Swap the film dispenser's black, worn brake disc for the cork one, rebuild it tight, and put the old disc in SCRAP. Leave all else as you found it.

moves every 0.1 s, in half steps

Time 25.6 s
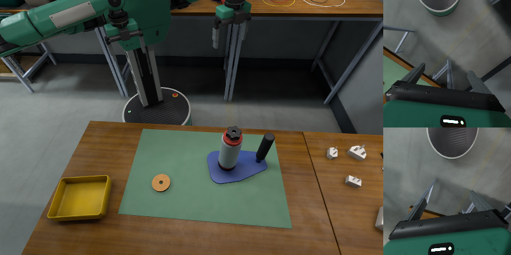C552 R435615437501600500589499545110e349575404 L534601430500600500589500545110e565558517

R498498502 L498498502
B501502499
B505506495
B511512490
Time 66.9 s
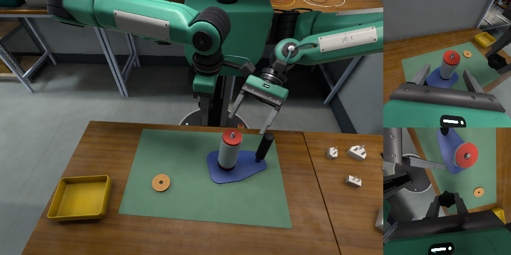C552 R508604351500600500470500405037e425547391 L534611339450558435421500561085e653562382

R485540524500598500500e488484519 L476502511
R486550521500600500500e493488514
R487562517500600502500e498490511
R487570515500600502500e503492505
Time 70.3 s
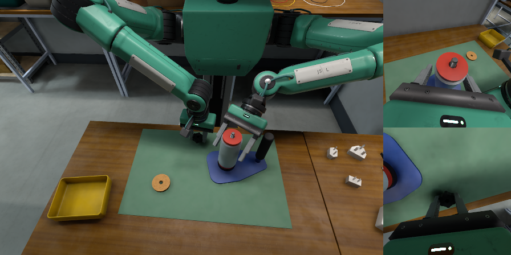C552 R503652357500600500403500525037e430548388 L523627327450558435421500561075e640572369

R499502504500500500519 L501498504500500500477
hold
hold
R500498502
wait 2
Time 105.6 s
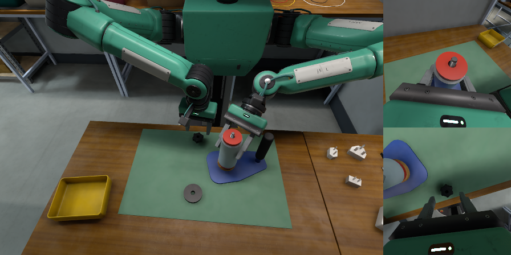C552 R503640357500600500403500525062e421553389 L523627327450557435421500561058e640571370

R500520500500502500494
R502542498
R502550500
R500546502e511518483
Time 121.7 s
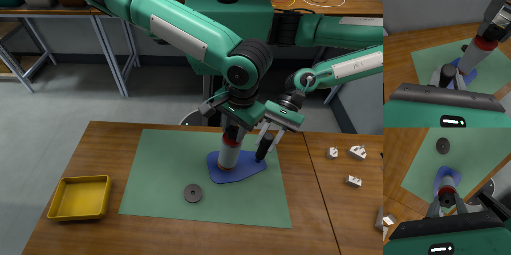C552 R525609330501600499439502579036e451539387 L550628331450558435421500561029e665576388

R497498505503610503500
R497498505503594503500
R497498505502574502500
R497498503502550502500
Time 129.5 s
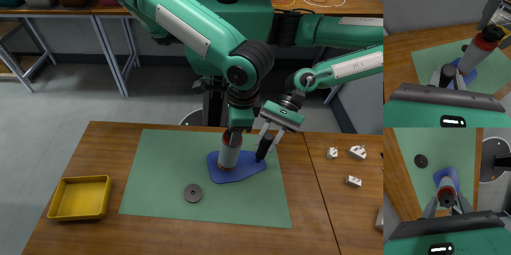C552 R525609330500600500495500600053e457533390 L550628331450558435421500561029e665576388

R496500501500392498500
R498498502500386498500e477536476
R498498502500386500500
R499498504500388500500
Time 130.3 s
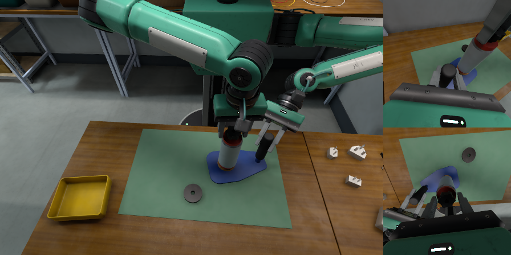C552 R525609330500600501400500497053e447547382 L550628331450558435421500561029e665576388

R498498502500386500500
R498498502500388500500
R501498504502388500500e495532485
R498498502502388500500
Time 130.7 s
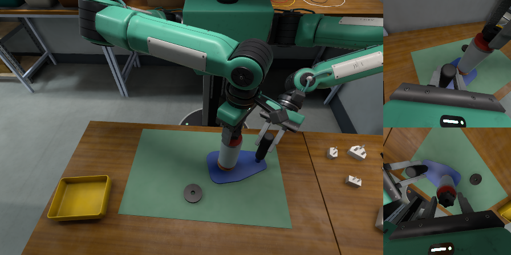C552 R525609330500600500443500418053e445554378 L550628331450558435421500561029e665576388

R498500502500386498500e495528487
R498500502500386498500
R498498502502386500500
R498498502502388500500
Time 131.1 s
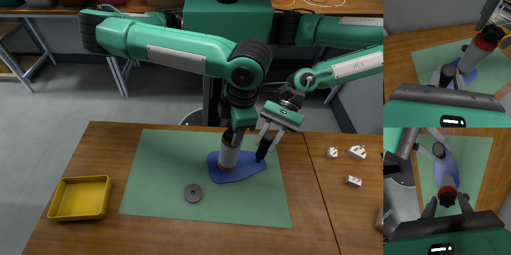C552 R525609330500600500524500403053e444560376 L550628331450558435421500561029e665576388

R498498502500388500500e500524490
R498498502500388500500
R498498502502388500500
R498500502502388500500e500524492
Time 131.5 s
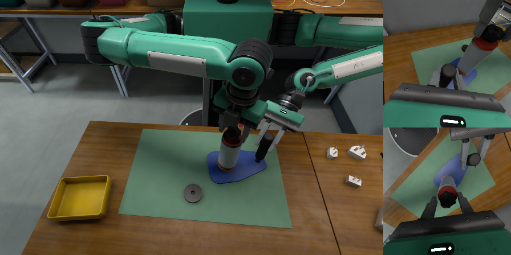C552 R525609330500600500588500452053e444565373 L550628331450558435421500561029e665576388

R498500502500386498500
R498498502500390500500
R498498502500408500500
R500498502500432500500
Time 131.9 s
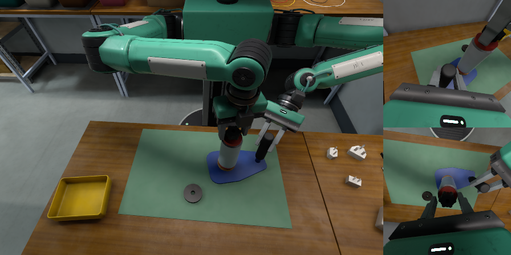C552 R525609330500600500598500521053e443570372 L550628331450558435421500561029e665576388

R499498504502462500500
hold
R498498502
R498498502498500500471
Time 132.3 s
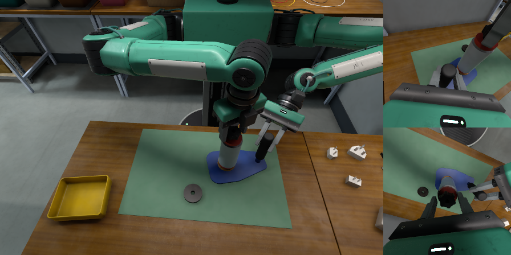C552 R525609330500600500590500543053e444571372 L550628331450558435421500561029e665576388

hold
hold
hold
hold
hold
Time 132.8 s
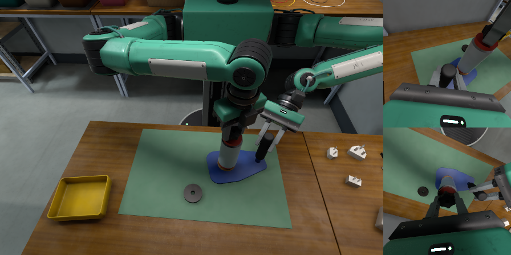C552 R525609330500600500590500543037e443570372 L550628331450558435421500561029e665576388

R498498502500534500500e502492502
R498498502500570500500
R498498502500594500500
R498498502500606500500
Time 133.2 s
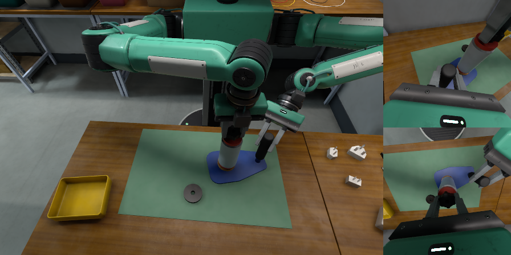C552 R525609330500600500600500492037e443568373 L550628331450558435421500561029e665576388

R498498502498612500500e502478508
R497498503498614500500
R497498503498614500500
R497498503498614502500e506474509
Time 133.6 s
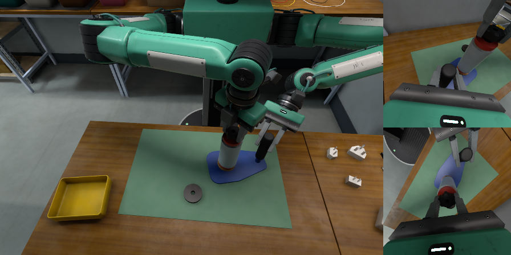C552 R525609330501600500561500420037e443564374 L550628331450558435421500561029e665576388

R497498503498612502500
R497498503498614502500
R497498503498612502500
R497498503499614504500e510472510
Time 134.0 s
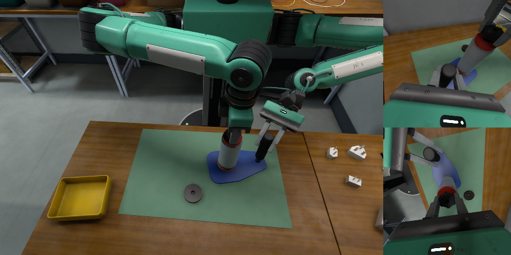C552 R526609330501600500481500402037e444558376 L550628331450558435421500561029e665576388

R495498503499612504500
R495498503499612504500
R495498503501614504500e515470513
R495498503501614504500
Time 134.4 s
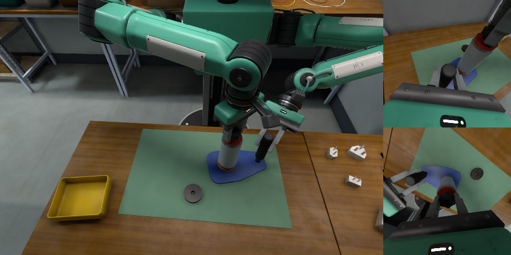C552 R526609330502600500415501448037e445552379 L550628331450558435421500561029e665576388

R495498505501612504500
R495498505501614504500
R497498505501614504500e524466515
R497498505503612503500
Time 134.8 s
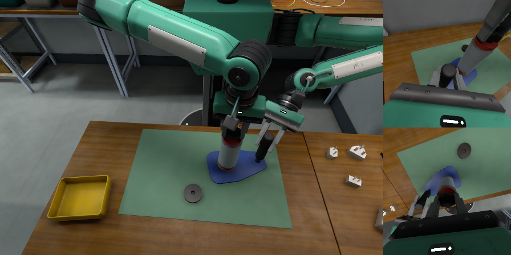C552 R525609330502600499404502529037e448545383 L550628331450558435421500561029e665576388

R497498505503612503500
R497498505503612503500
R497498505503612503500e532468518
R497498505503610503500
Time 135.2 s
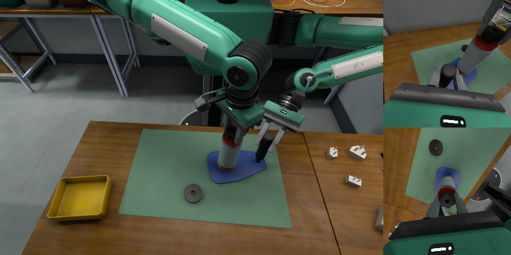C552 R525609330501600499457502590037e452538387 L550628331450558435421500561029e665576388

R497498503503594503500
R497498503502574502500
R497498503502550502500
R497498503502532502516
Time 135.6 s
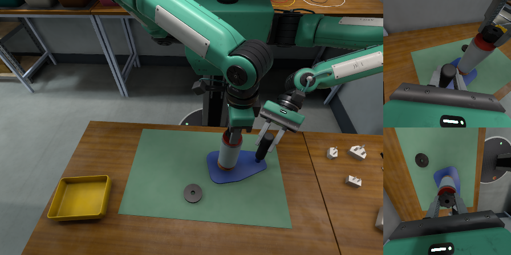C552 R525609330501600499504501600037e456533391 L550628331450558435421500561029e665576388

hold
R497498503502504502500
hold
R499498504502492500500
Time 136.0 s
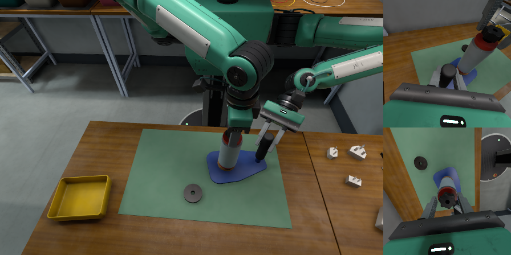C552 R525609330500600500507500600053e457532391 L550628331450558435421500561029e665576388

R499498504502454500500
R498498502500414500500
R498500502500392498500
R498500502500388498500e478534476
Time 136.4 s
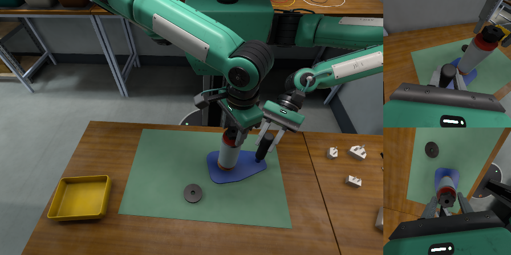C552 R525609330500600500447500585053e453538387 L550628331450558435421500561029e665576388

R498498502500386498500
R499498504500386500500
R498500502502388500500
R498498502502388500500
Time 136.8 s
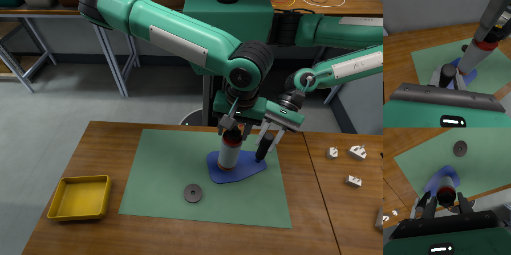C552 R525609330500600501402500518053e449545383 L550628331450558435421500561029e665576388

R498498502500388498500e490532482
R498498502500386498500
R498498502500386500500
R498498502500388500500
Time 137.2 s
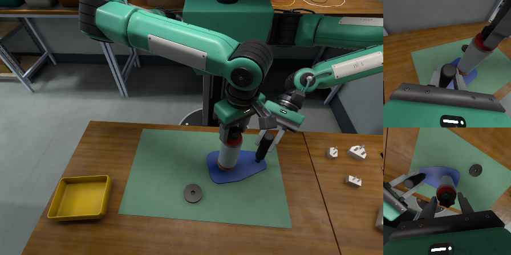C552 R525609330500600500421500438053e446551379 L550628331450558435421500561029e665576388

R498500502502388500500e495530485
R498500502502388500500
R500498502502386498500
R498498502502386498500
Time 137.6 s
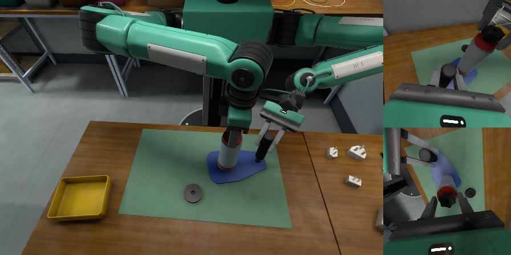C552 R525609330500600500493500400053e444558376 L550628331450558435421500561029e665576388

R498498502500388500500e498524490
R498498502500388500500
R499500504500388500500
R498500502502388498500
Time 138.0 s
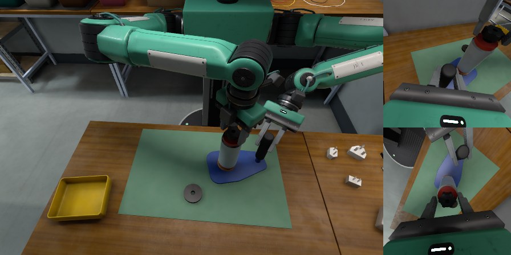C552 R525609330500600500561500421053e444563374 L550628331450558435421500561029e665576388

R498498502502388500500e500522492
R498498502500386500500
R498498502500386500500
R498500502502390500500
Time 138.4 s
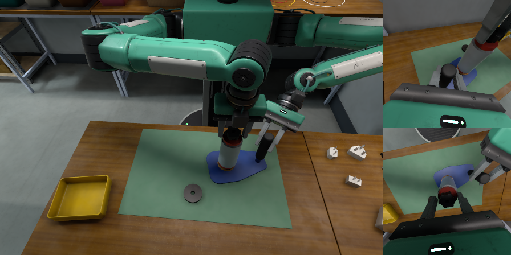C552 R525609330500600500600500503053e443568373 L550628331450558435421500561029e665576388

R498498502502410500500
R498498502500432500500e502508498
R498498502500462500500
hold
